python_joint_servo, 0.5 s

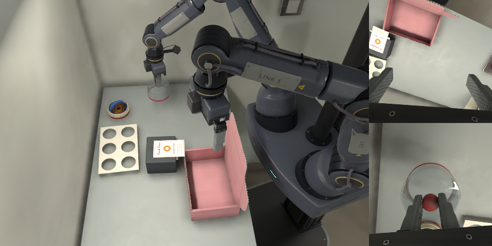R joints 30 28 -7 92 -17 49 -26, 412 -482 139, 0 0 -100, 0 100 0, 22. L joints -39 25 -6 63 -14 103 31, 437 64 475, 0 0 -100, 0 100 0, 110. Torso joints 582. Base. Camera 657 521 1085, -22 -61 -76, -94 35 -1
right.servo_j([0.520, 0.488, -0.126, 1.608, -0.296, 0.864, -0.455])
right.gripper.move(0.022)
left.servo_j([-0.676, 0.445, -0.113, 1.096, -0.251, 1.790, 0.538])
left.gripper.move(0.110)
torso.move(0.582)
base.move(0.000, 0.000, 0.000)

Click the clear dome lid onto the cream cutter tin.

right.servo_j([0.451, 0.787, -0.096, 1.055, -0.261, 1.136, -0.425])
right.gripper.move(0.000)
left.servo_j([-0.677, 0.443, -0.113, 1.098, -0.251, 1.790, 0.539])
